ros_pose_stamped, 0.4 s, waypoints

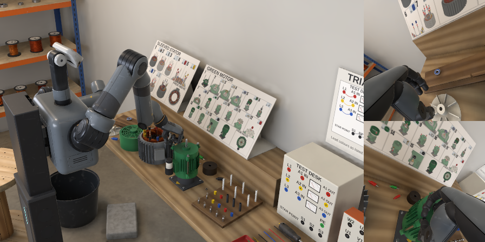R 518 -55 187, 0 -2 -100, 92 -38 0, 0, tips 17 32 107, 24 53 109, 6 44 65, -13 41 58. L 451 506 119, 0 -1 -100, -70 -72 1, 36, tips 17 -20 123, 26 -73 125, 6 -73 125, -13 -40 67. Base. Camera -403 -1595 1292, 46 74 -48, 85 -53 0
right_pose: {position: {x: 0.5179, y: -0.0551, z: 0.1866}, orientation: {x: 0.832, y: 0.555, z: -0.006, w: 0.007}}
right_gripper: {position: 0.0000}
right_thumb: {thumb_x: 0.0167, thumb_y: 0.0323, thumb_z: 0.1074}
right_index: {index_x: 0.0244, index_y: 0.0528, index_z: 0.1088}
right_middle: {middle_x: 0.0056, middle_y: 0.0439, middle_z: 0.0655}
right_ring: {ring_x: -0.0133, ring_y: 0.0409, ring_z: 0.0584}
left_pose: {position: {x: 0.4506, y: 0.5065, z: 0.1186}, orientation: {x: 0.926, y: -0.377, z: 0.000, w: 0.003}}
left_gripper: {position: 0.0365}
left_thumb: {thumb_x: 0.0169, thumb_y: -0.0203, thumb_z: 0.1235}
left_index: {index_x: 0.0259, index_y: -0.0730, index_z: 0.1246}
left_middle: {middle_x: 0.0056, middle_y: -0.0735, middle_z: 0.1246}
left_ring: {ring_x: -0.0131, ring_y: -0.0404, ring_z: 0.0667}
base: {forward: 0.0000, left: 0.0000, turn_left: 0.000}

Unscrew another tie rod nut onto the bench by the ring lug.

right_pose: {position: {x: 0.5200, y: -0.0543, z: 0.1845}, orientation: {x: 0.543, y: 0.840, z: -0.005, w: -0.001}}
right_gripper: {position: 0.0001}
right_thumb: {thumb_x: 0.0188, thumb_y: 0.0410, thumb_z: 0.1042}
right_index: {index_x: 0.0235, index_y: 0.0467, index_z: 0.1048}
right_middle: {middle_x: 0.0056, middle_y: 0.0449, middle_z: 0.0642}
right_ring: {ring_x: -0.0134, ring_y: 0.0423, ring_z: 0.0563}
left_pose: {position: {x: 0.4522, y: 0.5054, z: 0.1187}, orientation: {x: 0.926, y: -0.377, z: -0.002, w: 0.003}}
left_gripper: {position: 0.0364}
left_thumb: {thumb_x: 0.0172, thumb_y: -0.0199, thumb_z: 0.1235}
left_index: {index_x: 0.0260, index_y: -0.0722, index_z: 0.1245}
left_middle: {middle_x: 0.0056, middle_y: -0.0734, middle_z: 0.1245}
left_ring: {ring_x: -0.0132, ring_y: -0.0405, ring_z: 0.0662}
base: {forward: 0.0001, left: 0.0000, turn_left: 0.000}
